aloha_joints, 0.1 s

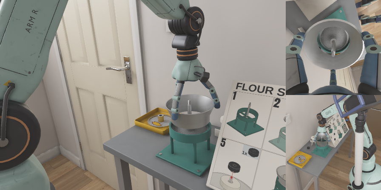R joints -2 16 105 0 49 -132, 460 18 180, 4 1 -100, -69 72 -2, 142, tips 0 -82 146, 72 40 146, -70 39 146. Torso joints 268. Base. Camera 3 -443 457, 50 80 -34, 83 -56 -9
[-0.034, 0.274, 1.837, 0.006, 0.850, -2.306, 1.00, 0.000, -0.082, 0.146, 0.072, 0.040, 0.146, -0.070, 0.039, 0.146, 0.268, 0.000, 0.000, 0.000]

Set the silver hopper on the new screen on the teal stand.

[-0.029, 0.254, 1.897, 0.022, 0.753, -2.322, 0.93, 0.001, -0.067, 0.150, 0.055, 0.031, 0.152, -0.051, 0.028, 0.152, 0.268, 0.000, 0.000, 0.000]
